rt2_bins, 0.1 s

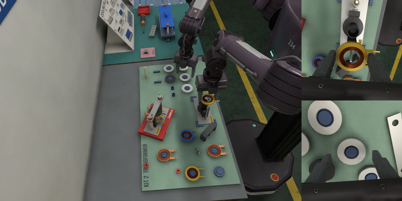R 441 -217 836, -1 0 -100, -87 49 1, 73. L 385 36 934, 0 1 -100, -100 -1 0, 57. Base. Camera 587 587 1659, 4 -61 -79, -100 4 -9

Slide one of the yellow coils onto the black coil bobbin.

0 129 127 128 128 128 128 87 129 120 120 128 128 128 143 128 128 128
